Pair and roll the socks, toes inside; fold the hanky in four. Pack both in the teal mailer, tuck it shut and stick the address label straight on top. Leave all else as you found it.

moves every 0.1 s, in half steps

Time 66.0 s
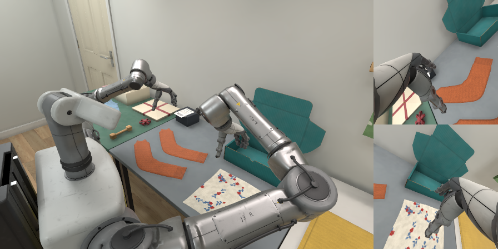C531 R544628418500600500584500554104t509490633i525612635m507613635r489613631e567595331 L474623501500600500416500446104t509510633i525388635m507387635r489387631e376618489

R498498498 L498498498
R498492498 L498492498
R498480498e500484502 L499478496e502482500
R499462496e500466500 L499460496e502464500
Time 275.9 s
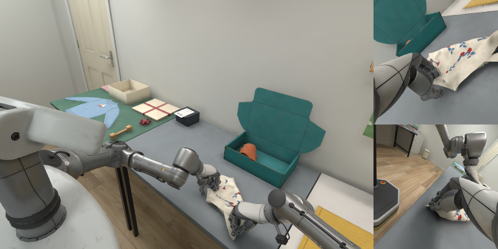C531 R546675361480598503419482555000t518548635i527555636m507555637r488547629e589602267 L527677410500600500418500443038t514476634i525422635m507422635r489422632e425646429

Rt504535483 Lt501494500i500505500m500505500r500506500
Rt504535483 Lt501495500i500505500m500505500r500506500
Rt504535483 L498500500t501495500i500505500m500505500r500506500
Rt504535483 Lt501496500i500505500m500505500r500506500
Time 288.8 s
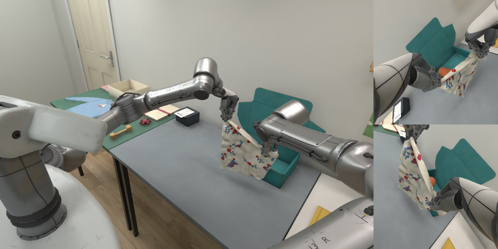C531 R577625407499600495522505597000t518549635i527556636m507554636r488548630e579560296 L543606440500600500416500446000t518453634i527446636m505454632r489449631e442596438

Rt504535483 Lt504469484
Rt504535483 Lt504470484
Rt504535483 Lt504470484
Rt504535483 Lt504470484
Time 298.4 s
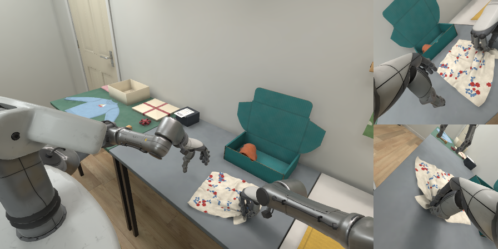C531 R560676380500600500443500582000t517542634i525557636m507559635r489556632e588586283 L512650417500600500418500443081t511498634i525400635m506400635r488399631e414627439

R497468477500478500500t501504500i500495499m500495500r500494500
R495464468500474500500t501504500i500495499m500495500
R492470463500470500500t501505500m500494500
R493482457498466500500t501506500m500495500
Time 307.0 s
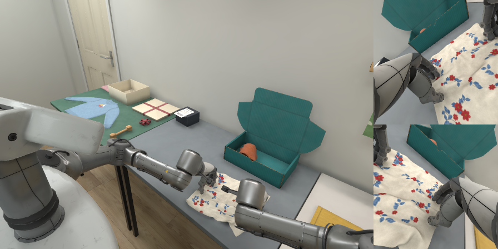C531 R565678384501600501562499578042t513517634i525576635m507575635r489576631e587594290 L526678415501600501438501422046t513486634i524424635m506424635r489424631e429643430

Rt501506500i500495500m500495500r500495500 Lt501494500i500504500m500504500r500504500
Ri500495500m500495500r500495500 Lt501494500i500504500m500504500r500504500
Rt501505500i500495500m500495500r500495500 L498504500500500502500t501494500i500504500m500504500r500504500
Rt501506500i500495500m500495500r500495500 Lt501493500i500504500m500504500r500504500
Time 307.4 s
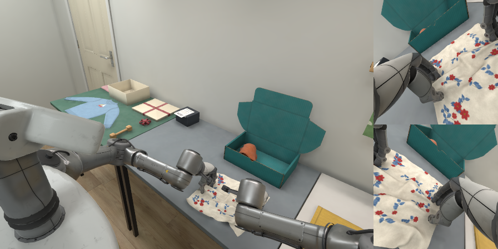C531 R565678385501600501562499578033t514521634i525570635m507570635r489570631e587594290 L526678415501600501438501422038t513482634i524428635m506428635r489429631e429643430

R498504498498500502500i500495500m500495500r500495500 Lt501494500i500504500m500504500r500504500
Rt501506500i500495500m500495500r500495500 L498504498498500502500t501495500i500504500m500504500r500504500
R498504500t501506500i500495500m500495500r500495500 Lt501494500i500504500m500504500r500504500
Rt501505500i500495500m500495500r500495500 Lt501495500i500504500m500504500r500504500
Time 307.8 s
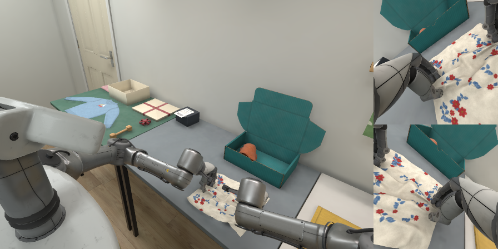C531 R565678385500600500562500578021t515526634i525564635m507564635r489564631e587594290 L526678415500600500438500422027t514475634i524432635m506433635r489434631e429643430

Rt501506500i500495500m500495500r500495500 Lt501495500i500504500m500504500r500504500
R498504498498500502500t501506500i500495500m500495500r500495500 Lt501495500i500504500m500504500r500504500
Rt501506500i500495500m500495500r500495500 L496504499498500502500t501495500i500504500m500504500r500504500
R498504498t501506500i500495500m500495500r500495500 Lt501495500i500504500m500504500r500504500
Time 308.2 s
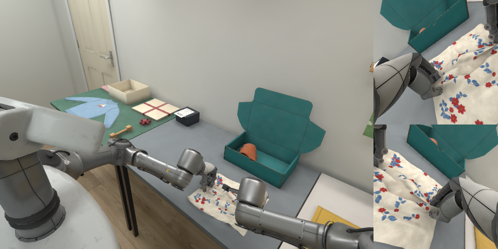C531 R565678385500600500562501578009t516533634i525558635m507558635r489558632e587593291 L526678415500600499438500422017t515470634i524437635m506438635r489439631e429643430

Rt501505500i500495500m500495500r500494500 Lt501495500i500504500m500504500r500504500
Rt501505500i500495499m500495500r500495500 Lt501495500i500504500m500504500r500505500
Rt501506500i500496499 L498504498t501495500i500504500m500504500r500505500
Rt501506500 Lt501495500i500504500m500504500r500505500
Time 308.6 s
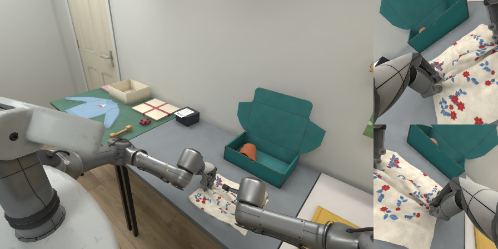C531 R565677385500600499562501578001t516536635i525553635m507553636r489552632e587593291 L526678415500600499438499422008t516466634i524442635m507442635r489444631e429643430

Rt501504499i500499500 Lt501494500i500504500m500504500r500505500
Rt502517494i498492497m499494497 Lt501494500i500504500m500505500
Rt503529488i496485493m499490495 Lt501493500i500504500m500505500
Rt505536484i495482491m499488494 Lt501495499i500501500m500501500
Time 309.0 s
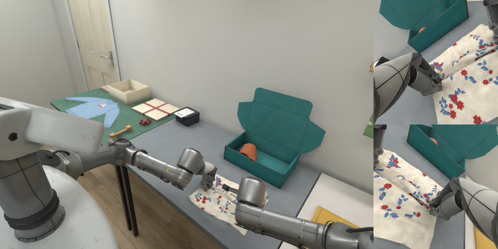C531 R565677385500600499562501578000t516537635i525552635m507553636r489551632e587593291 L526677415500600499438499422002t516464635i525446636m507446636r489449631e429643430

Rt504535484i495482491 Lt502481495i498508497m499505498
Rt504535484 Lt504469488i497515494m499509496
Rt504535484 L498504500t505462483i496518491m499511494
Rt504535484 Lt505463483i495516492m499511494
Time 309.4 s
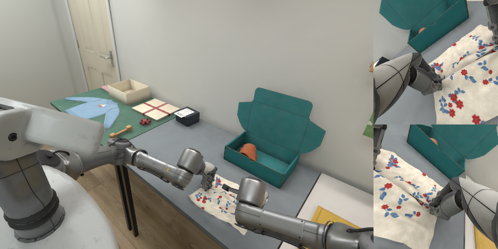C531 R565677385500600499562501578000t516538635i525552635m509553636r489551632e587593291 L526677415500600499438499422000t516462635i528450634m506446636r489449631e429643430

Rt504535484 Lt505463483i493513493
Rt504535484 Lt505464484i494517492
Rt504535484 Lt504465484
Rt504535484 Lt504466484i495519491
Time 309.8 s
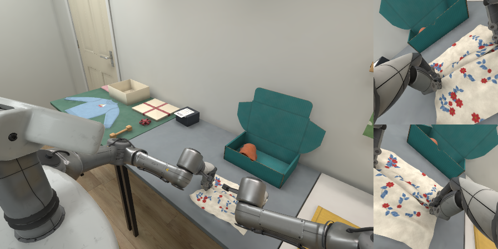C531 R565677385500600499562501578000t516538635i525552635m509553636r489551632e587593291 L526677415500600499438499422000t517460635i526447635m503448635r489449631e429643430

Rt504535484 Lt504466484
Rt504535484 Lt504466484
R497486495t504535484 L497486497t504466484
R494458490t504535484 L494456492t504466484
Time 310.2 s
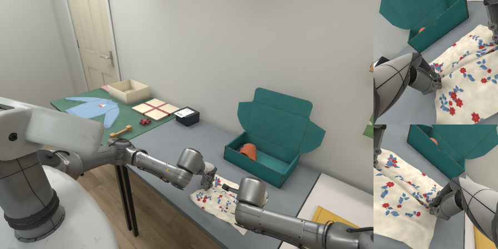C531 R565677384500600499562501578000t516538635i525552635m509553636r489551632e587593290 L526677415500600499438499422000t517459634i526446636m503448635r489449631e429643430

R491432488t504535485 L490432490t504467484
R487422485t504535485e499446485 L487422485502500500500t504467484e515464514
R487422487t504535484e497446487 L487422485t504467484e518460512
R488424489500500498500t504535484e495448487 L489424487t504467484e517454514
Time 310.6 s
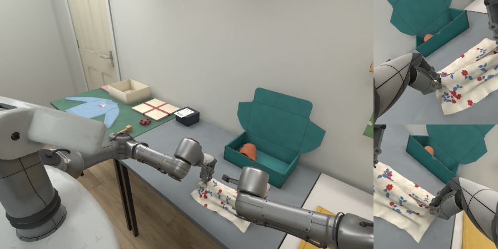C531 R563662382500600500562501578000t517539635i525552635m509553636r489551632e587583287 L523662412500600500438500422000t517459634i526446636m503449635r489450631e431636433

R489426487t504535484e495450487 L490426490500500500500t504467484e513432524
R489426487500500500500t504535484e493450484 L491426488t504467484e509410531
R490444490t504535484 L492442490t504467484e507420524
R493472494t504535484 L495472495500500500500t504467484
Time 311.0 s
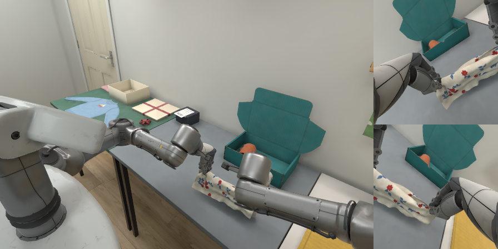C531 R561648380500600500562500578000t517539635i525552635m509553636r489551632e586573283 L522648410500600500438500422000t517459634i526446636m503449635r489450631e433621438

Rt504535484 Lt504467484
Rt504535484 L498500500t504467484
Rt504535484 Lt504467484
Rt504535484 Lt504467484
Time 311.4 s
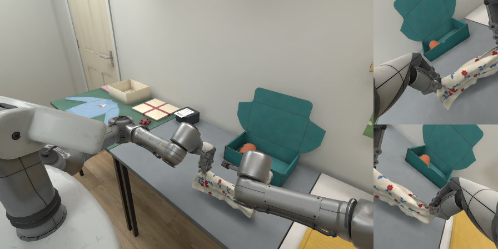C531 R561648380500600500562500578000t517539635i525552635m509553636r489551632e586572283 L522648410500600500438500422000t517459634i526446636m503449635r489450631e433620438

Rt504535484 Lt504467484
Rt504535484 Lt504467484
Rt504535484 Lt504467484
Rt504535484 Lt504467484
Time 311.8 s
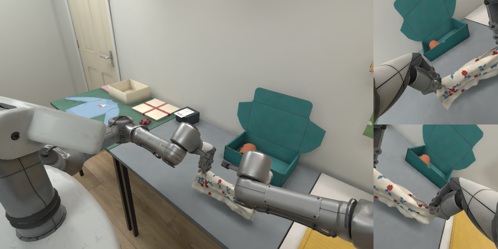C531 R561648380500600500562500578000t517539635i525552635m509553636r489551632e586572283 L522648410500600500438500422000t517459634i526446636m503449635r489450631e433620438

Rt504535484 Lt504467484
Rt504535484 Lt504467484
Rt504535484 Lt504467484
Rt504535484 Lt504467484
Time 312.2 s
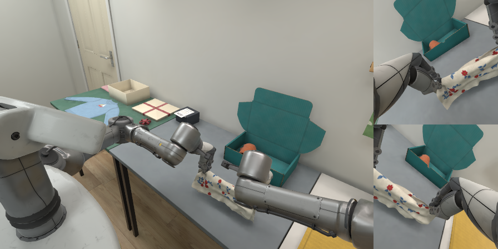C531 R561648380500600500562500578000t517539635i525552635m509553636r489551632e586572283 L522648410500600500438500422000t517459634i526446636m503449635r489450631e433620438

Rt504535484 Lt504467484
Rt504535484 Lt504467484
Rt504535484 Lt504467484
Rt504535484 Lt504467484
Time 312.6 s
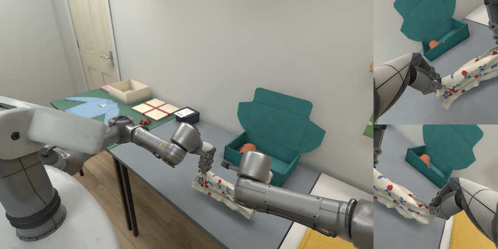C531 R561648380500600500562500578000t517539635i525552635m509553636r489551632e586572283 L522648410500600500438500422000t517459634i526446636m503449635r489450631e433620438

Rt504535484 Lt504467484
Rt504535484 Lt504467484
R503504505505500497500t504535484 L503504505505500497500t504467484
R514520518515500489500t504535484 L512520519515500489500t504467484
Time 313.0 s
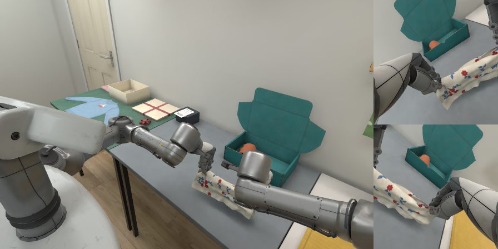C531 R561648380500600500562500578000t517539635i525552635m509553636r489551632e586573283 L522648410500600500438500422000t517459634i526446636m503449635r489450631e433620438

R524536528523500481500t504535484 L522536530522500483500t504467484
R530544531525500479500t504535484 L525544534525500479500t504467484
R527544533527500480500t504535484 L525546534526500477500t504467484
R526544531527500480500t504535484 L523544534525500479500t504467484
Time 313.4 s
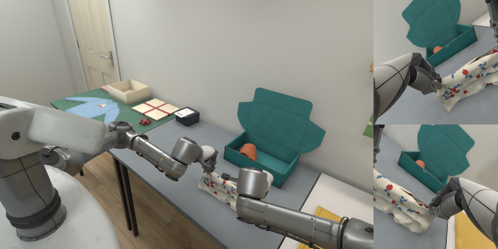C531 R568656387514598517561478576000t517539635i525552635m509553636r489551632e588586284 L528656418514598517439522424000t517459634i526446636m503449635r489450631e430626437

R522546530525500479500t504535484e501574515 L521546532525500479500t504467484e488532491
R522546530525500481500t504535484e499570514 L522546530523500479500t504467484e491516496
R522546530525500481500t504535484e495572513 L522548530523500481500t504467484e491536488
R524548530525500481500t504535484e493576513 L521546532523500481500t504467484e492548482
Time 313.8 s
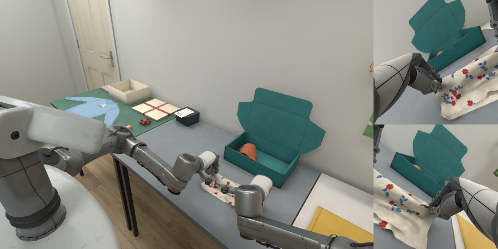C531 R573664393525592531557460572000t517539635i525552635m509553636r489551632e587600287 L533664425525592532443540428000t517459634i526446636m503449635r489450631e429632435

R524548530525498481500t504535484 L522548530523500481500t504467484e494546482
R522548530525498481500t504535484 L522546530523500479500t504467485e500536484
R519540525520500484500t504535484 L519540525521500482500t504467485
R509522512512500491500t504535484 L509522514t504467484
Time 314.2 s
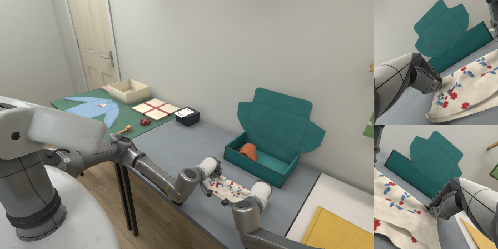C531 R579675401537580546550441563000t517539635i526553635m509553636r489551632e585614290 L539675432537580547450560437000t517458634i526445636m503449635r489450631e428640432

Rt504535484 Lt504468484
Rt504535484 Lt504468484
R500500500t504535484 Lt504468484
Rt504535484 Lt504468484
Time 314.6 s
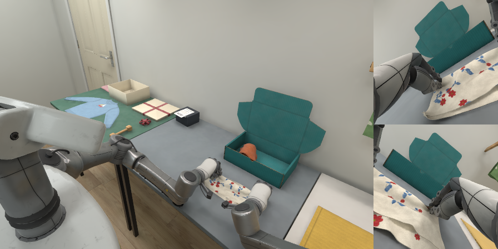C531 R579675401538579548549438562000t517539635i526553635m509553637r489551632e585616290 L539675433538579548451561438000t517458634i526445636m503448635r489450631e428641431

R502496502t504532486i495484492m497491494r500502500 L502496502t503471486i495518492m502508496r500497501
R508488510t500511496i499502500m498506499r500513502 L508488510t500491496i499498500m502493501r500488502
R513478515t496481501i501528503m498529501r500532502 L511480515t496522501i501473502m501471503r499470503
R511470517t495468500i500536501m500535501r500541499 L511472517t495533501i501467500m502462502r500460501
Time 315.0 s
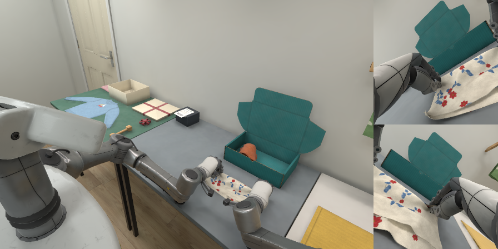C531 R581674403538579548549438562003t517541634i525559636m508562636r489564633e585615290 L540674435538579548451561438001t517457633i525439637m505440636r488437633e429640432

R511464515t494464500i500537499m499533499r500531498e502476511 L511464515t494538501i500467499m501469500r500471499
R513454515t497480498i499519497m499517498e501472513 L513452515500500498500t497521499m501486498
R515446516492500506500t499493499i499508498m499508498e504454509 L512446519493502505500i499491499m500492498r500493498
R515448507473494520500e508418502 L504448519474506523500i500497499r500496499
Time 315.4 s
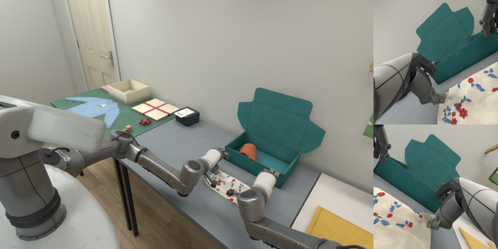C531 R584665407537580547550440563070t511507634i525594635m507594635r489595631e586608291 L543665438537580546450560437068t511493634i525407636m506409636r488408632e430634434

R512452501456490531500e505382507 L498450516459510536500e502448519
R509456498448488537500e496366519 L492454508451512542500e510408529
R505462497447484535500 L489464502455518545500e512392529
R503462497447470525500 L487462495465532545500
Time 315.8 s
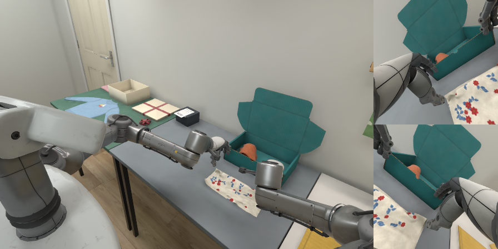C531 R585658406513597518553478582072t511507634i525594635m507595635r489595631e585583294 L542658440514598517432522430072t511493634i525405635m506405635r488405632e431616440

R499468496449458517500 L485470484473546545500
R499470496454452512500e457414560 L484472480478550542500
R498474498455452510500e461454561 L485478478478552540500
R492484498455450510500 L486484472478552542500
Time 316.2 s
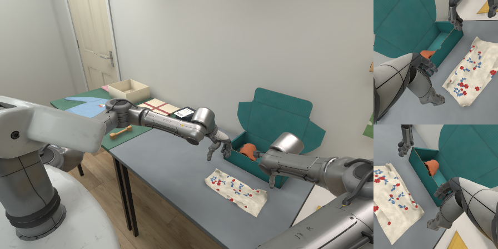C531 R585653404503600491528508596072t511507634i525594635m507595635r489595631e577564304 L538653436490599501413491452072t511493634i525405635m506405635r488405632e433601441

R483488502457446511500 L489488467479554538500
R477494503466444513500 L491492461484556527500
R473498502481442512500 L492496455487560511500
R471502502504440511500 L491500449490562491500
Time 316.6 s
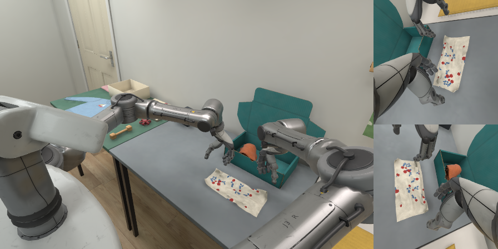C531 R582651405505594466484534593072t511507634i525594635m507595635r489595631e574570314 L535651428466594498406466498072t511493634i525405635m506405635r488405632e440596439

R467506501521440515500e520550486 L492504447489562475500
R467508503529440517500e522556483 L494508445489562469500
R465512508531438517500e519570490 L497512444489562467500
R467516511531438517500e513578499 L499516442489562467500
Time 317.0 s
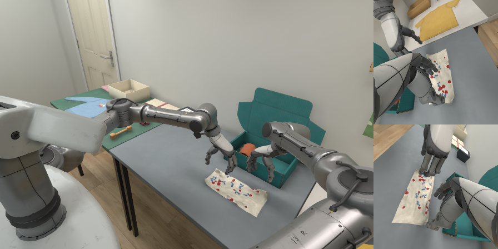C531 R575652407506599487442514581072t511507634i525594635m507595635r489595631e578579310 L535652417486599503410486542072t511493634i525405635m506405635r488405632e434602441

R469516509527446516500e505572505 L499516451490556471500
R483510504516468510500 L498508471492532482500
hold
hold
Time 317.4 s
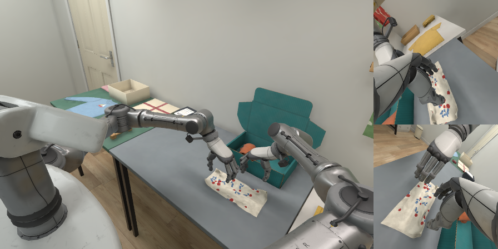C531 R571654409500600500423500564072t511507634i525594635m507595635r489595631e580588310 L536654410501600500423501564072t511493634i525405635m506405635r488405632e431608441

L498500498500500502500
hold
hold
R498498498
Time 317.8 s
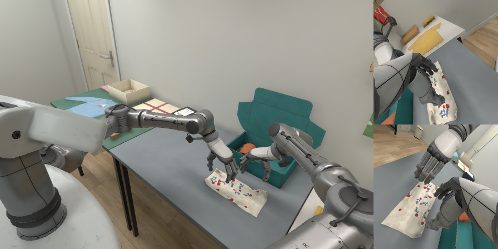C531 R571655409500600500423500564072t511507634i525594635m507595635r489595631e579588311 L536655410500600500423500564072t511493634i525405635m506405635r488405632e432608441

hold
R490508508 L510510494
R478526524 L524526487500502500500
R470538534500502500500 L535538481
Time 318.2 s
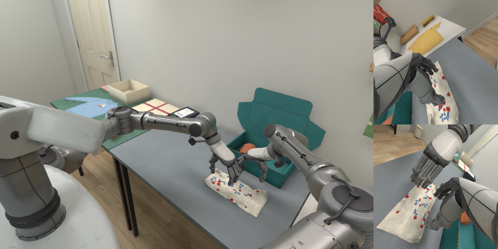C531 R568658413500600500423500564072t511507634i525594635m507595635r489595631e578590313 L539658409500600499424500565072t511493634i525405635m506405635r488405632e434610440

R469540536 L537540482
R469538536 L536540479502502498500
R468536534500502498500e474524543 L536536479
R476526523e478516534 L524526485500502498500
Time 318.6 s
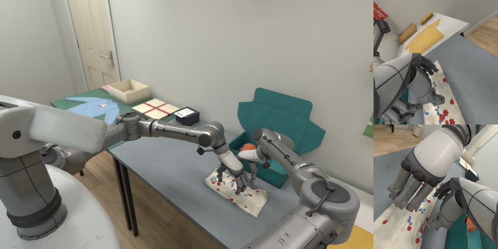C531 R562667420500600499424501565072t511507634i525594635m507595635r489595631e574595321 L547667405500600500425500566072t511493634i525405635m506405635r488405632e442615436

L510510492
R496500501502500500500 L500500498
R497496497
hold
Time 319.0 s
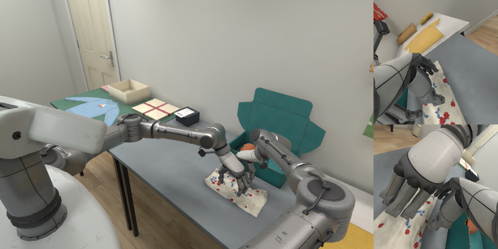C531 R561667421500600500424500566072t511507634i525594635m507595635r489595631e573596322 L548667405500600500425500566072t511493634i525405635m506405635r488405632e444616435

hold
hold
R500498498
hold
L500496498
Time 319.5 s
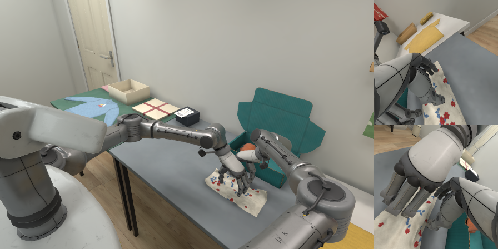C531 R562667421500600500424500566072t511507634i525594635m507595635r489595631e573596322 L548667405500600500425500566072t511493634i525405635m506405635r488405632e443616435

hold
hold
R498516498t500502500i500497500m500498500r500498500 L498518500t500498500i500503500m500502500r500502500
R499536496502500502500t501504500i500494500m500495500r500495500 L496536499498500498500t501495500i500506500m500505500r500505500
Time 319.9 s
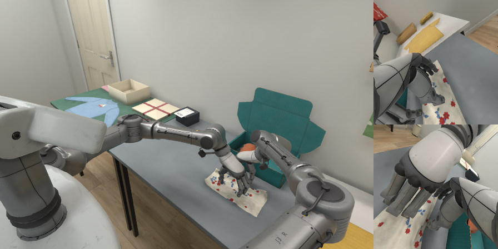C531 R562669421500600500424500565070t512507634i524593635m507594635r489594631e573597323 L548669405500600500425500566070t512492634i525407635m506406635r488406631e444617435

R499544496 L496544499
R500536498503500503500t501504500i500494500m500495500r500495500 L498538500498500498500t501496500i500505500m500505500r500505500e499522494
R498528498t501504500i500495500m500495500r500495500 L498530498498500498500t501496500i500505500m500505500r500505500e503514495
R498522498t501504500i500495500m500495500r500495500 L498522498t501496500i500505500m500505500r500505500
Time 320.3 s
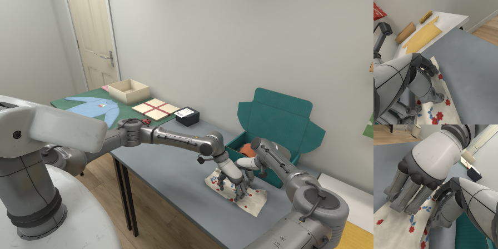C531 R562677421498600502424497565058t512512634i524586635m507588635r489588631e572603323 L548677405502600498425503566058t512487634i525414635m506413635r488412632e443621434

R497512497t501504500i500495500m500495500r500495500 L498512498t501496500i500505500m500505500r500505500
Rt501504500i500495500m500495500r500495500 L498506498t501496500i500505500m500505500r500505500
R498506500500500500500t501505500i500496500m500495500r500495500 Lt501496500i500505500m500505500r500505500
R498504500i500496500m500495500r500495500 L498506498500500500500t501495500i500505500m500505500r500505500
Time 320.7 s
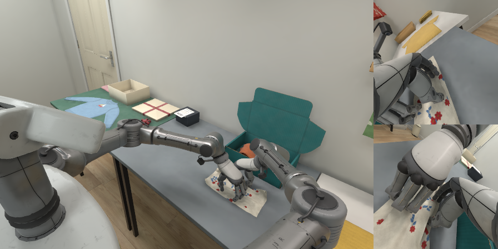C531 R562678421499600501424498565051t513514634i524581635m507582635r489582631e572603323 L548677405502600499425502566051t513486634i525420635m506419635r489418632e443621434

R498504500500500500500t501505500i500496500m500495500r500495500 Li500505500m500505500r500505500
Rt501505500i500496500m500495500r500495500 L498504498500500500500t501495500i500505500m500505500r500505500
R498504498500500500500t501505500i500496500m500495500r500495500 Lt501494500i500505500m500505500r500506500
Rt501506500i500496500m500495500r500495500 Lt501494500i500505500m500505500r500506500
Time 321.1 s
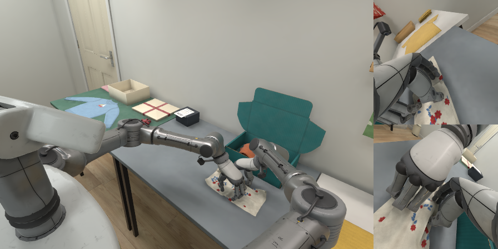C531 R562678421499600501424499565045t513516634i525578635m507576635r489576631e572603323 L548678405501600500425501566044t513485634i525425635m506424635r489424632e443621434

R498504498i500496500m500495500r500495500 L498504498500500502500t501494500i500505500m500505500r500506500
R498502498498500500500t501505500i500495500m500495500r500495500 Lt501494500i500505500m500505500r500506500
Rt501505500m500495500r500495500 Lt501494500i500505500m501505500r500506500
Rt501505500i500495500m500495500r500495500 Lt501494500i500505500m501505500r500506500
